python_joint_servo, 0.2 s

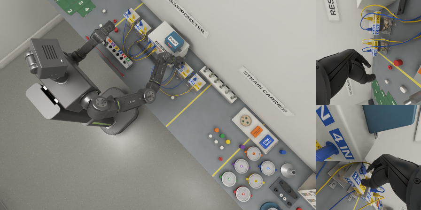R joints 49 20 -53 60 2 -71 28, 660 -268 136, -5 -56 -83, 100 -3 -3, 12, tips 13 22 105, 13 57 105, 5 36 63, -8 34 55, -18 32 50. L joints -2 12 -9 123 -25 -76 -17, 472 295 193, 15 69 -71, -98 21 0, 12, tips 12 -22 104, 13 -57 105, 5 -36 62, -8 -34 55, -18 -33 49. Torso joints 859. Base. Camera 216 -497 1428, 9 10 -99, 73 -68 0
right.servo_j([0.849, 0.355, -0.926, 1.045, 0.029, -1.235, 0.491])
right.gripper.move(0.012)
right.move_thumb(0.013, 0.022, 0.105)
right.move_index(0.013, 0.057, 0.105)
right.move_middle(0.005, 0.036, 0.063)
right.move_ring(-0.008, 0.034, 0.055)
right.move_little(-0.018, 0.032, 0.050)
left.servo_j([-0.038, 0.218, -0.161, 2.138, -0.441, -1.327, -0.293])
left.gripper.move(0.012)
left.move_thumb(0.012, -0.022, 0.104)
left.move_index(0.013, -0.057, 0.105)
left.move_middle(0.005, -0.036, 0.062)
left.move_ring(-0.008, -0.034, 0.055)
left.move_little(-0.018, -0.033, 0.049)
torso.move(0.859)
base.move(0.000, 0.000, 0.000)

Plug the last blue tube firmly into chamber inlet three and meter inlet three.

right.servo_j([0.887, 0.296, -0.925, 0.927, 0.002, -1.229, 0.529])
right.move_thumb(0.012, 0.022, 0.105)
right.move_index(0.012, 0.057, 0.106)
